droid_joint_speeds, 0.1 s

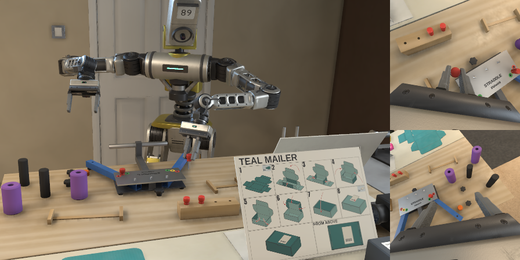R joints 69 77 -61 126 67 -64 36, 474 -275 266, 65 17 -74, 26 -97 0, 92. L joints 71 47 -80 106 52 -68 51, 538 169 144, 53 -11 -84, -21 -98 0, 20. Torso joints 419. Base. Camera 1948 465 670, -94 -19 -28, -21 98 4

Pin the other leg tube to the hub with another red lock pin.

[0.00, 0.00, 0.00, 0.00, 0.00, 0.00, 0.00, 0.17, -0.15, 0.00, -0.05, 0.70, -0.23, 0.00, 0.02, 0.99, 0.000, 0.000, 0.000, 0.00]
